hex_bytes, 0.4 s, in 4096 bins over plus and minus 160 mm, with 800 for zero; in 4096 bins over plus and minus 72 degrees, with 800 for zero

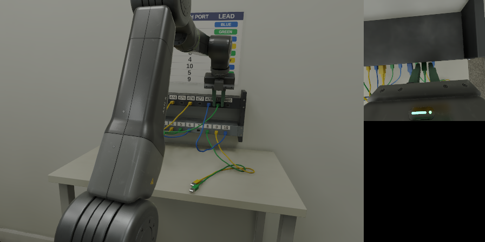R 150 122 889, 7 93 37, 98 0 -19, 20. Base. Camera 1144, 1 22 98, 100 -3 0

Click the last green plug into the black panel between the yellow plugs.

7C07F87628077F87ECD07800800800
